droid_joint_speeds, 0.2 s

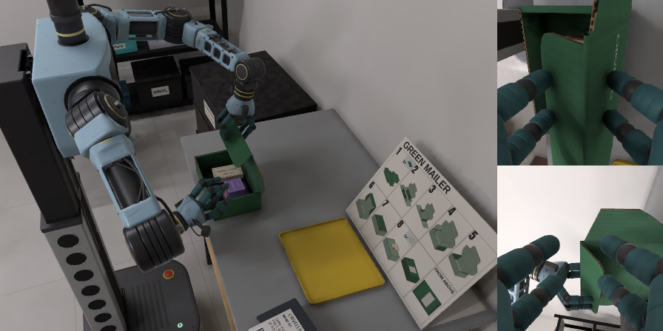R joints 31 66 -115 115 -100 -83 -47, 327 -197 983, 92 37 16, 17 0 -99, 30, tips 19 -23 131, 19 23 131, -19 23 131, -19 -23 131. L joints 77 20 -93 83 92 -88 -118, 433 48 974, -25 1 -97, 97 0 -25, 40, tips 18 28 131, 19 -29 131, -19 -29 131, -19 27 131. Torso joints 812. Base. Camera 145 -1023 1815, 22 72 -66, 95 -31 -2

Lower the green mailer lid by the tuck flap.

[0.00, 0.00, 0.00, 0.00, 0.00, 0.00, 0.00, 0.74, 0.000, 0.000, 0.000, 0.000, 0.000, 0.000, 0.000, 0.000, 0.000, 0.000, 0.000, 0.000, 0.02, 0.10, -0.05, 0.25, -0.22, 0.15, 0.16, 0.75, 0.000, -0.021, -0.004, 0.000, 0.032, -0.006, 0.000, 0.032, -0.006, 0.000, -0.037, -0.005, 0.000, 0.000, 0.000, 0.00]
